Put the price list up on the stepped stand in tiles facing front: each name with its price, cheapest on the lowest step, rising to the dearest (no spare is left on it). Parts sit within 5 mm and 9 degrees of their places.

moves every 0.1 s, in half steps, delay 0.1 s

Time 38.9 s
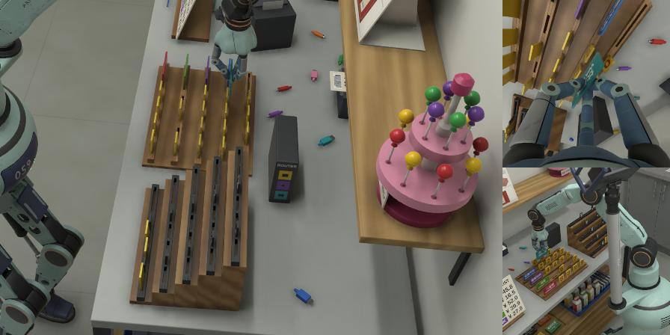C547 R520789584500600500600500496000t500491646i506505645m496505645e449682561

R448500400500500500500
R448500400
R450500400
R450500400499498502500
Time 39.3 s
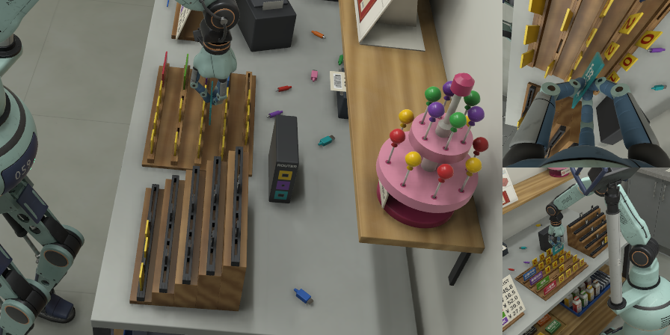C547 R509789563501600501600499496000t500491646i506505645m496505645e440674551

R450500400
R450498400
R448498400
R448500398
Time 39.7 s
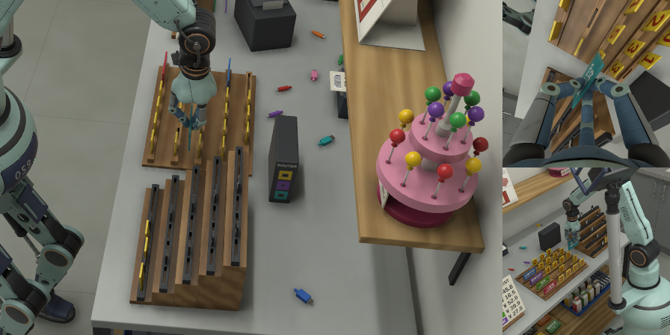C547 R497789541500600501600500497000t500491646i506505645m496505645e432669543

R450504400
R451512404
R454524407498498501500
R462546426
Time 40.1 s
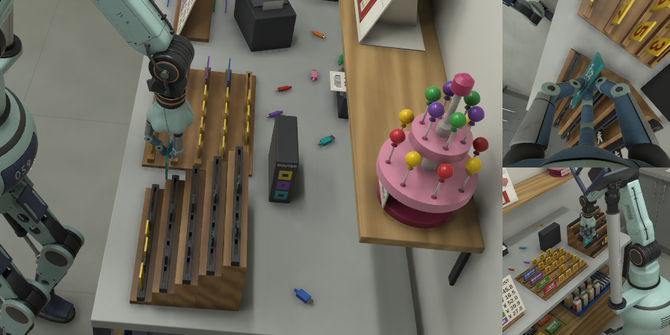C547 R487791520500600501600500498000t500491646i506505645m496505645e427668536

R474564447
R488556474
R498538492
R498522499
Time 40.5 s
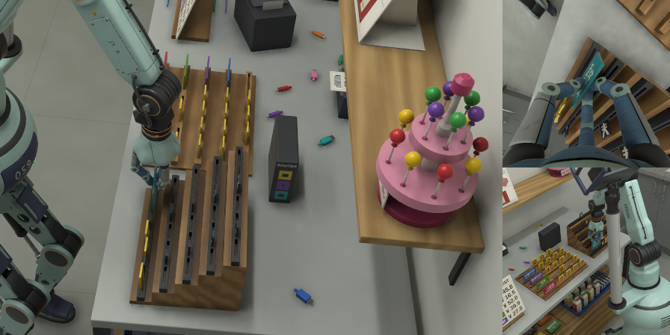C547 R483803513500600501600500498000t500491646i506505645m496505645e433672532

R498512501500500500500
hold
R502502499
hold
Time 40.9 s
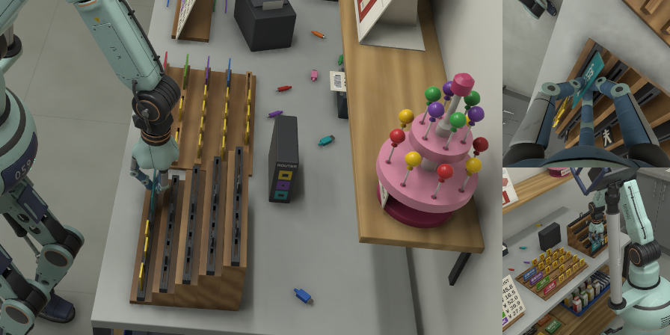C547 R483804513500600501600500498000t500491646i506505645m496505645e434673531

R500500500
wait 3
R498502501500502500500
R496504501
R496506501499502502500
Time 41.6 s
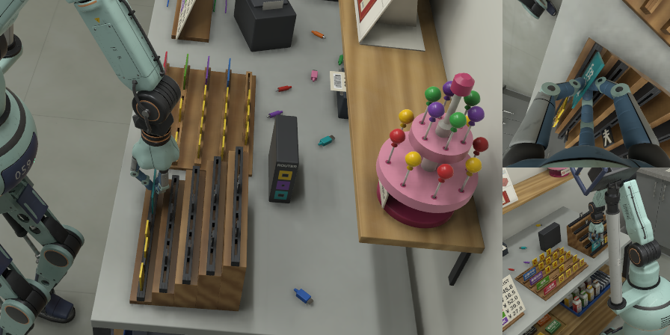C547 R483805513500600501600500497000t500491646i506505645m496505645e434673531

R498506499
R500508500
R500512500
R500516500
